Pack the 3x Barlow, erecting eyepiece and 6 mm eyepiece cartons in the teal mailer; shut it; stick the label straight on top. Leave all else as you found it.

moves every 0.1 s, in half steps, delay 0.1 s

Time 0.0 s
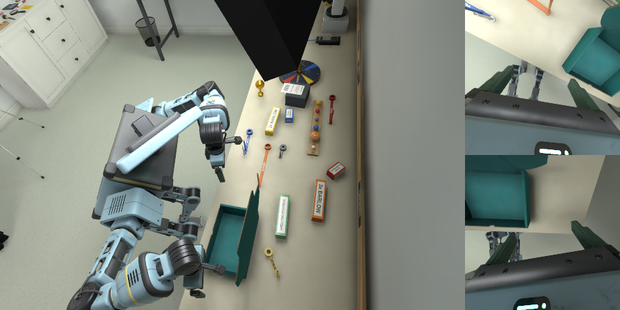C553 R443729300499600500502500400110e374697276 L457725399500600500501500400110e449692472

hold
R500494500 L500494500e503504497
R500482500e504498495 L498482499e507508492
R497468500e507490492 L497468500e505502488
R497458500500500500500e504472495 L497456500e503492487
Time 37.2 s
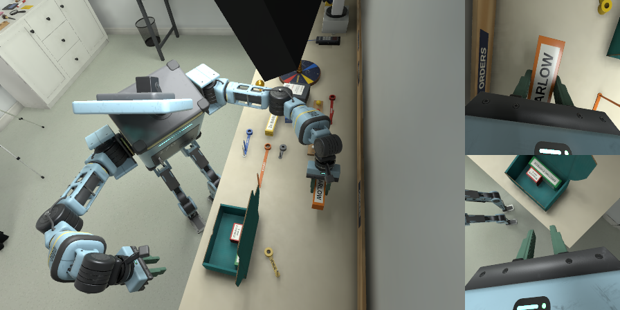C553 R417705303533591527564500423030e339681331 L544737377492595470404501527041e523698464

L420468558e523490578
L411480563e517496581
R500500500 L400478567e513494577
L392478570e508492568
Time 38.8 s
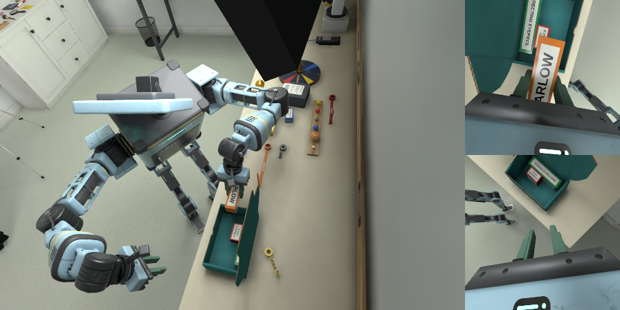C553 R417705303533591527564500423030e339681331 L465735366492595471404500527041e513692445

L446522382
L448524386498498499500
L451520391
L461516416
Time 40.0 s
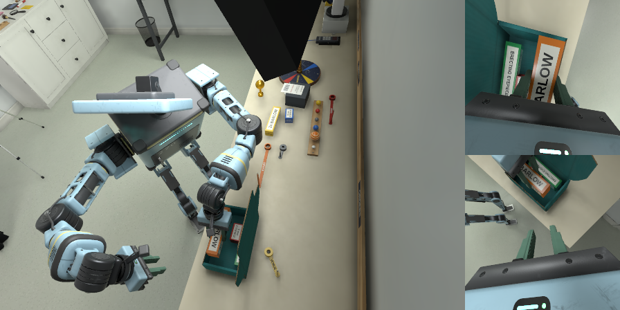C553 R416705303533591527564500423030e339681331 L450748335492595471403500526041e488699420

L496566499
L492552501
L490534502
L496526502
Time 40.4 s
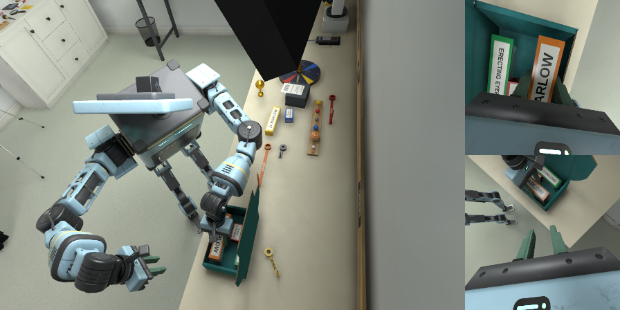C553 R416705303533591527564500423030e339681331 L449760335492595471404500526041e488705420

L503528500
L513528498
L522534496
L515532495e502510504
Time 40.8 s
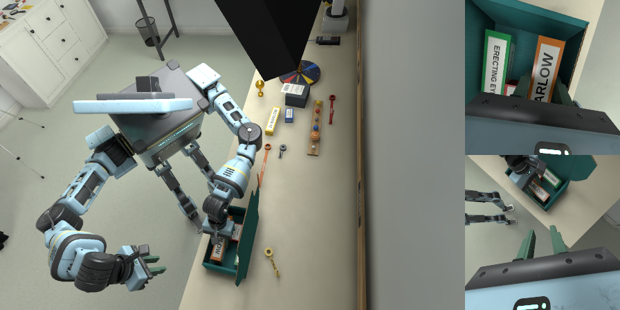C553 R417705303533591527564500423030e339681331 L451766334492595471404500526041e488709421

L507532498498500499510
L503522500498500499508
L500508500500500500500
hold
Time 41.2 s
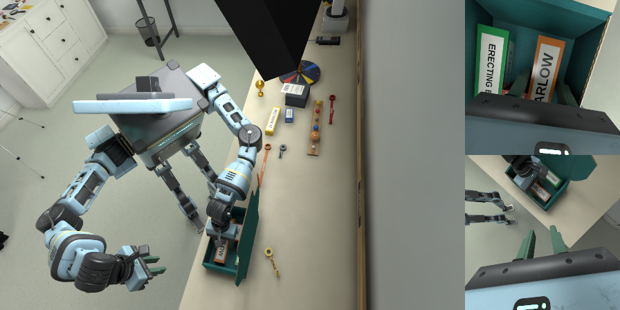C553 R417705303533591527564500423030e339681331 L452770334492595470404500526051e488710421

hold
hold
hold
hold
L500462500
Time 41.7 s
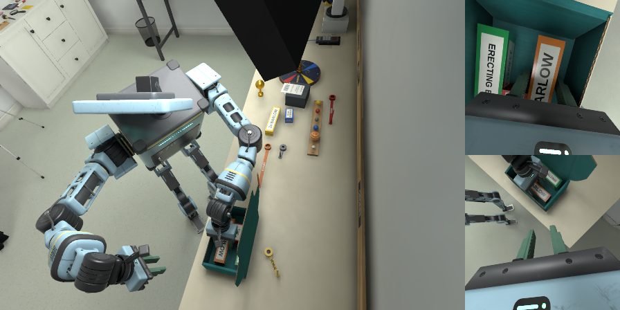C553 R416705303533591527564500423030e339681331 L452770334492595470404500526049e488710421

L500424500
L500406500
L497410500e500448497
L498408499e499446502
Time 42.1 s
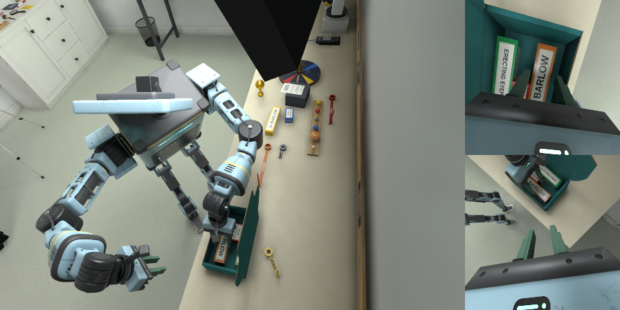C553 R416705303533591527564500423030e339681331 L452752334492595470404500526049e489701421

L498406499e496448502
L500404500e490450496
L500410500e487454497
L500442500e493466502
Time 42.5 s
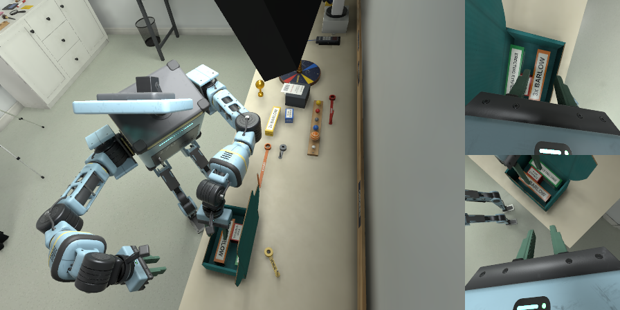C553 R416705303533591527564500423030e339681331 L452730334492595470404501526049e487690420

L499482502e497488500
hold
hold
hold
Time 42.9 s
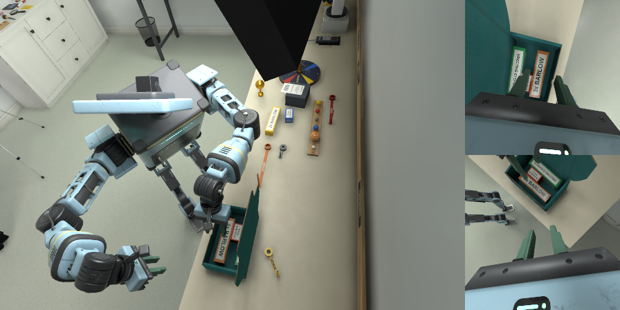C553 R416705303533591527564500423030e339681331 L452729334492595470404501526049e487688420

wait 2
B500497503
B499493507
B498489511
B498486514
B498482517
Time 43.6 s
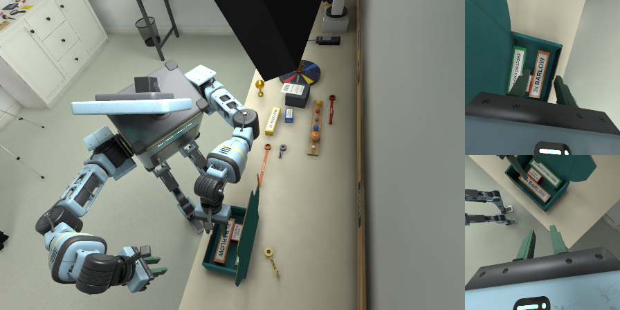C553 R417705302532591528565500424030e339681327 L452729334493595470403500524049e484688421

L501500498 B497479520
B496476523
B496474526
B496471528
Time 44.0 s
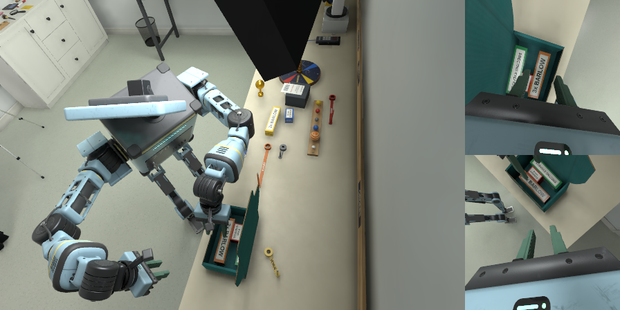C553 R420705300530591530570500429030e340681319 L452729334495595470402500518049e478688423

B496469530
B496467532
B496465534
B496463536
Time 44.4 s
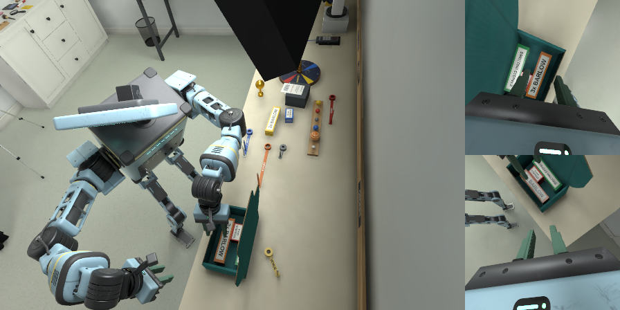C553 R424705296527591533577500437030e342681307 L453729333498595469400500507049e470688424

B495462537
B495462538
B495462538
B495461538
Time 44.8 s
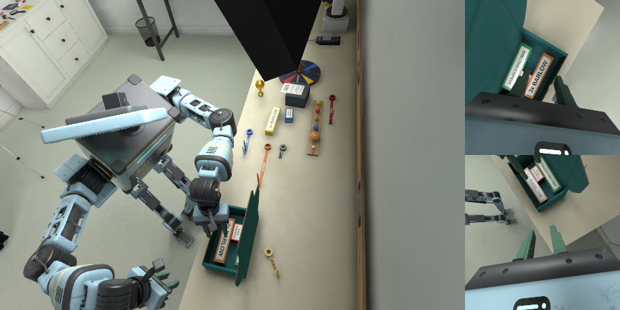C553 R428705292523591535583500445030e347681294 L453729332501595469400501497049e460688425

B495461537
B496462537
B496463536
B496464535
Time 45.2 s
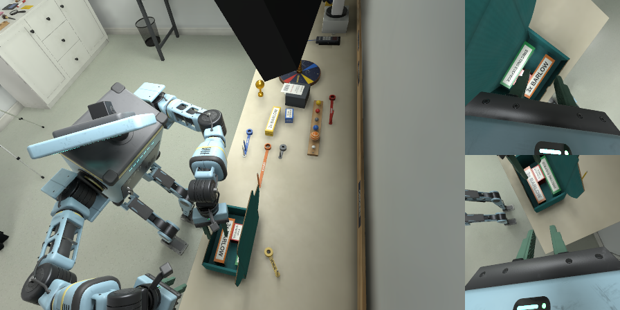C553 R434705289519591538589500455030e352681282 L454729331505595470401501486049e450688424

B495466534
B495468532
B496470529
B497472527
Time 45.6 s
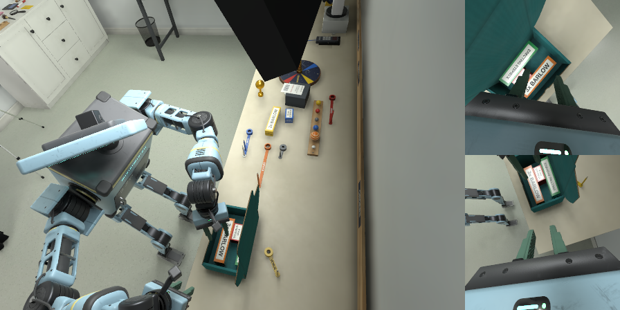C553 R439705287515591540594500465030e358681272 L454729331508595470403501475049e442688423

B497475525
B497478522
B497481519
B498484515
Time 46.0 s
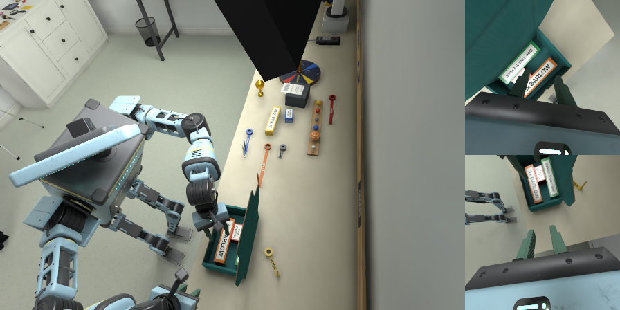C553 R443705285512591541596500471030e363681265 L455729331510595471405501468049e436688422

B498487512
B498491509
B499495506
hold
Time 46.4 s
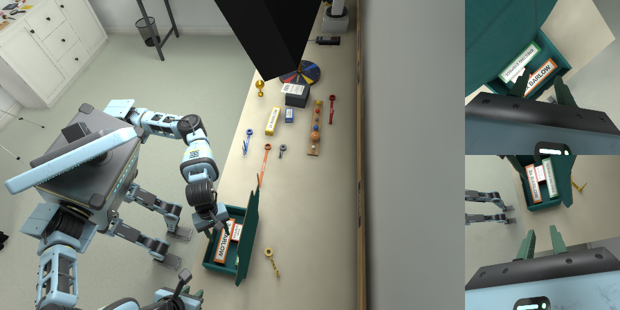C553 R444705285511591541597500474030e365681262 L455729330511595472406501465049e433688421

hold
hold
hold
R504502501 L502500507497502500481
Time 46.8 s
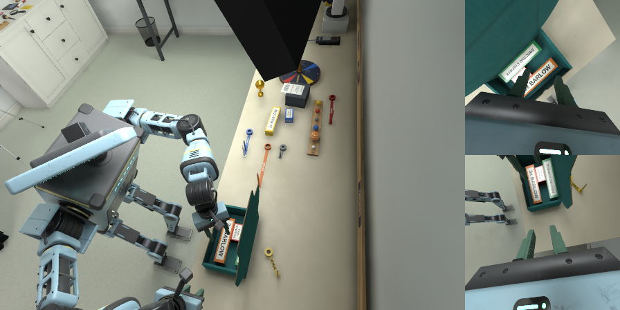C553 R445705285511591541597500474030e365681262 L455729331511595471406500465049e433688421

R532516509 L519496543489510501500
R562532520 L537494582482520500500
R579540528 L546494603476526500500
R580538527 L544494602475528502500e522536630
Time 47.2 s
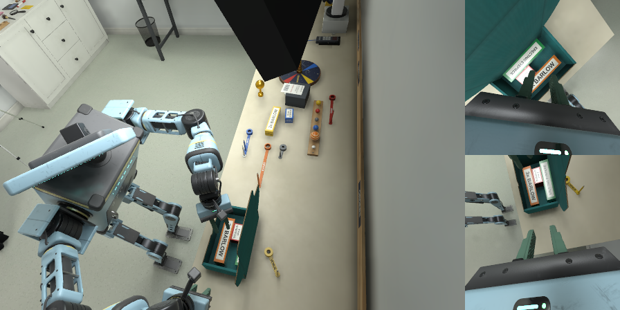C553 R456711289511591541597500474030e375682268 L462728345507591459403497478030e440694441

R570534521 L541490599475526502500e509534624
R559532517 L541490599476526500500
R542522513 L543494600476528500500
R523510507 L547492599473528500500
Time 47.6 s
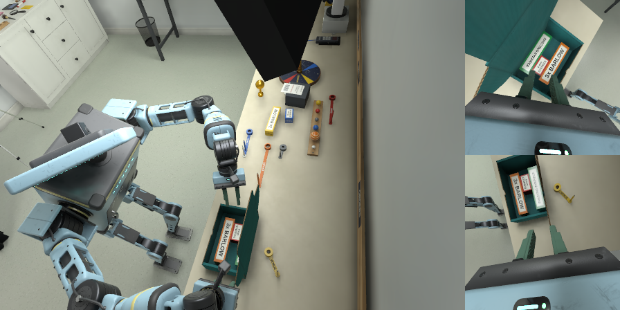C553 R468717292511590541597500474030e388684280 L470726364498583444400494496030e440702466

R507504501 L555494593472530502500
L565498578472530499500
L572508542474524496500e502520486
R501500498 L577516509477518496500e509506450
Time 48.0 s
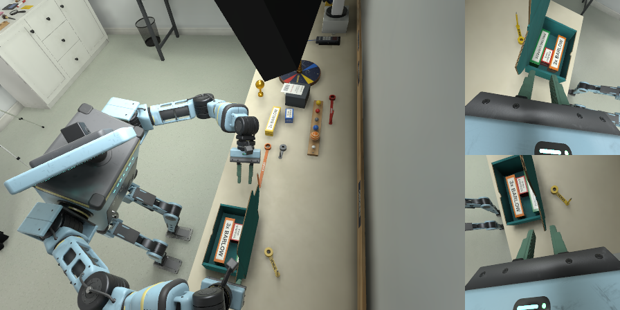C553 R469718293511591541597500474030e388684281 L483726383484569429402496518030e439709472

L559514493484512497500
L532508493491506498500
L512500495
hold
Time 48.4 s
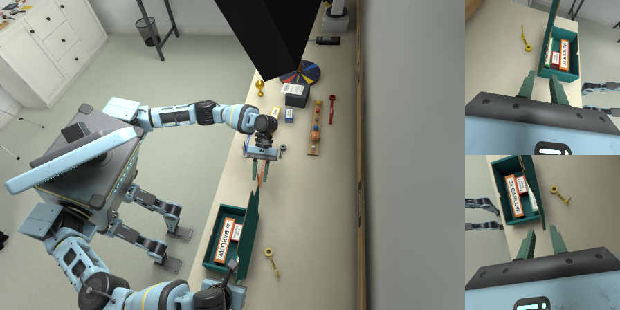C553 R470718293511591541597500474030e389684281 L493728382479561424403499526030e440709463

hold
L500502500
hold
hold
R504534520 L491514477
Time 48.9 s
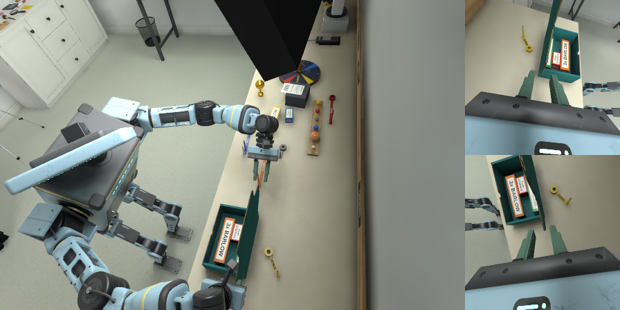C553 R469718293511591541597500474030e389684281 L494728382479562424403500526030e440709463

R507568538e496530483 L484530454
R508578539e495532488 L482536447
R508564528500502500470 L487534454
R504538517 L489532458
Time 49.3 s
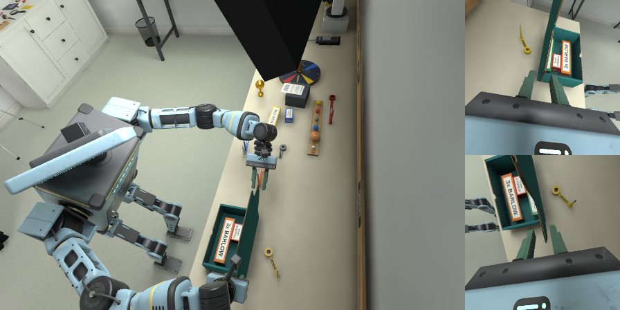C553 R471731300511591541597500474030e388691279 L491734374479562424403500526030e440713459

R500512506500500500500 L490528465
L494518479
L498506493
hold
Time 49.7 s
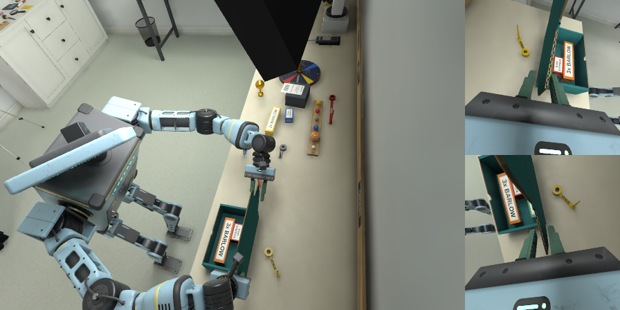C553 R471734301511591541597500474009e388692278 L489739367479562424403500526030e440715456

L502500501500500500470
L500500500
hold
hold
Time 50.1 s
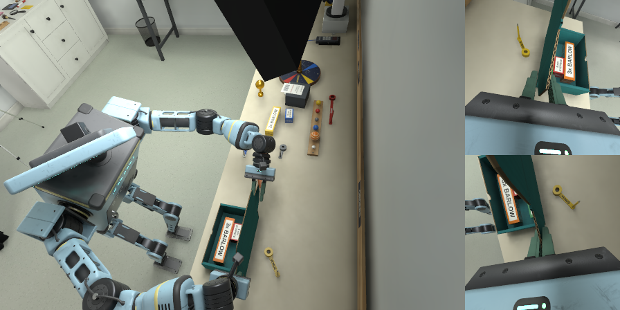C553 R471734301511591541597500474002e388692278 L489739367479562424403500526003e440715456

hold
hold
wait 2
R496500502500520500500 L496500502500478500500
R490500505500542500500 L490500502500458500500
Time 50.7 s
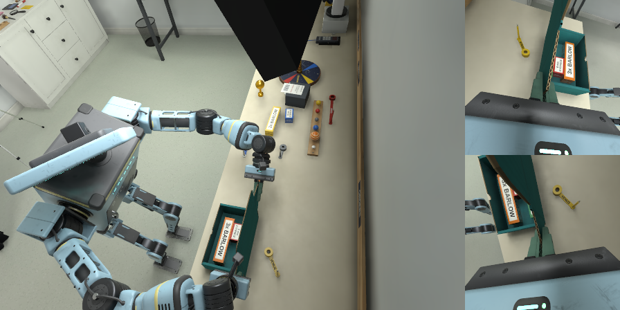C553 R471734301512591541596500472002e386692277 L489739367481562424403500524003e440716460

R486500507501552498500 L483500504500448497500e488508587
R485500508500556497500e452486458 L480502501500444497500e487492579
R485500508500556497500e455482466 L480502499500446497500e489486559
R486500509501554498500e466482475 L481502497498450499500e491500532
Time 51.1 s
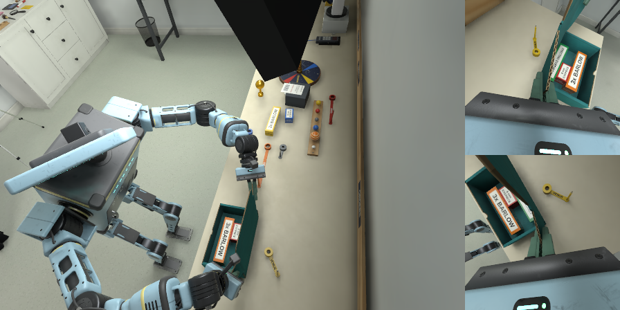C553 R468734303528590532578498438002e376690267 L486739368514561422401502484003e437716476

R489500509501552498500 L483504496498450499500e494512513
R489502509501550496500 L482504493498450496500e497518497
R488502511501552493500 L482506490497450495500e500524482
R487504515502556491500 L481508489495446493500
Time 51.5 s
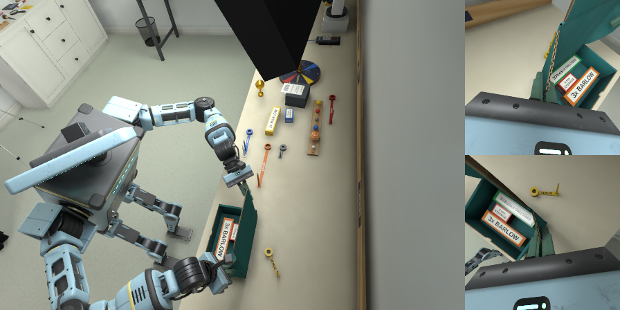C553 R465734305544588517544495410002e370686264 L481739367548557433417504444003e436720477

R487504518504558490500 L481510489492442491500
R487506518503556487500 L481510486491444489500
R487508518503554484500 L482512484489446488500
R489510519504552483500 L483514483488448487500e494540421
